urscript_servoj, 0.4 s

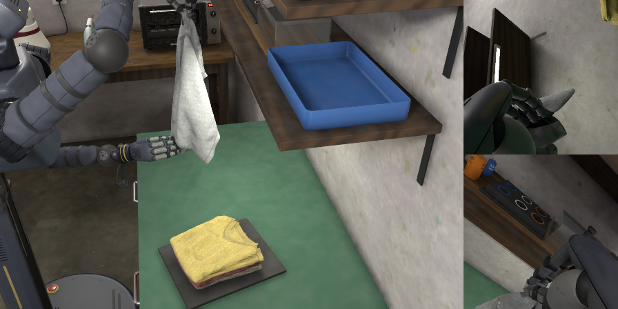R joints 127 9 -76 79 70 -96 66, 547 32 1428, 31 0 -95, 95 1 31, 0, tips 15 37 125, 21 49 125, 7 49 126, -13 47 122, -28 49 109. L joints -20 -1 -27 116 23 6 -100, 471 25 982, 97 22 -5, -22 87 -45, 39, tips 15 -20 124, 21 -74 125, 4 -73 125, -12 -74 122, -28 -76 109. Torso joints 748. Base. Camera 387 -1309 1856, 17 81 -56, 98 -22 -2
servoj([2.2135, 0.1596, -1.3295, 1.3752, 1.2263, -1.6831, 1.1468]) # right
rq_move(255) # right
set_thumb([0.015, 0.037, 0.125]) # right
set_index([0.021, 0.049, 0.125]) # right
set_middle([0.007, 0.049, 0.126]) # right
set_ring([-0.013, 0.047, 0.122]) # right
set_little([-0.028, 0.049, 0.109]) # right
servoj([-0.3426, -0.0250, -0.4740, 2.0224, 0.4050, 0.0973, -1.7515]) # left
rq_move(153) # left
set_thumb([0.015, -0.020, 0.124]) # left
set_index([0.021, -0.074, 0.125]) # left
set_middle([0.004, -0.073, 0.125]) # left
set_ring([-0.012, -0.074, 0.122]) # left
set_little([-0.028, -0.076, 0.109]) # left
set_torso([0.748])
set_base([0.000, 0.000, 0.0000])

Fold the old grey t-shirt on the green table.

servoj([2.2141, 0.1594, -1.3292, 1.3749, 1.2268, -1.6841, 1.1469]) # right
set_thumb([0.019, 0.070, 0.109]) # right
set_index([0.019, 0.031, 0.116]) # right
set_middle([0.005, 0.039, 0.120]) # right
set_ring([-0.013, 0.046, 0.122]) # right
servoj([-0.3048, -0.0290, -0.4587, 2.0009, 0.4095, 0.0818, -1.7372]) # left
rq_move(152) # left
set_thumb([0.014, -0.020, 0.124]) # left
set_middle([0.004, -0.074, 0.125]) # left
set_little([-0.028, -0.077, 0.109]) # left
set_base([0.000, 0.000, -0.0001])
